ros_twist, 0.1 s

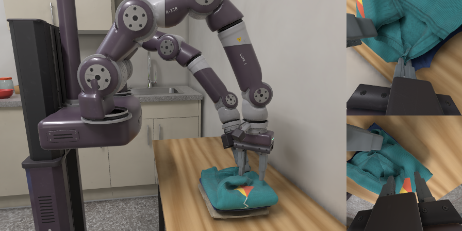R 451 -242 103, 0 0 -100, 76 -65 1, 45. L 472 -145 69, 14 -45 -88, -25 85 -47, 5. Base. Camera 149 -835 421, 13 96 -23, 99 -14 -1

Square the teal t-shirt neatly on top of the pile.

right_twist: {linear: {x: -0.006, y: 0.010, z: -0.050}, angular: {x: 0.00, y: 0.00, z: 0.00}}
right_gripper: {position: 0.045}
left_twist: {linear: {x: 0.000, y: 0.000, z: 0.000}, angular: {x: 0.00, y: 0.00, z: 0.00}}
left_gripper: {position: 0.000}
cmd_vel: {linear: {x: 0.000, y: 0.000}, angular: {z: 0.00}}
